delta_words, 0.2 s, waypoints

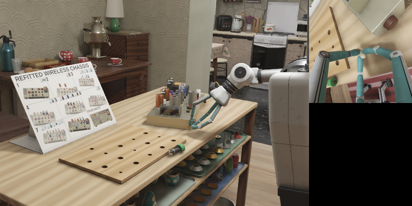R 174 502 1429, -64 77 3, 77 64 -4, 8, tips 0 -8 198, 11 5 198, -11 5 198. Base. Camera 548, 1 28 96, 100 -3 0

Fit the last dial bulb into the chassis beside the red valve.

R right 3 up 5 tipaway 0 close 8t500505499i484494494m517496494 B500500500
